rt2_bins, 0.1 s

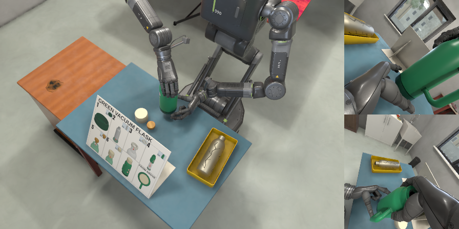R 460 -9 972, -2 0 -100, 59 81 -1, 73, tips 15 3 125, 21 89 126, 4 93 126, -13 90 122, -28 88 109. L 454 0 817, 63 -78 -4, -78 -63 2, 96, tips 15 13 123, 23 -105 124, 6 -107 125, -10 -40 66, -22 -39 60. Base. Camera 1032 419 1926, -42 -30 -86, -62 79 2

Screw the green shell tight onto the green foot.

0 127 127 128 127 128 153 100 128 128 128 128 128 128 128 128 128 128 128 128 128 128 128 128 128 128 128 128 125 0 128 128 128 128 128 128 128 128 128 128 128 128 128 128 128 128 128 128
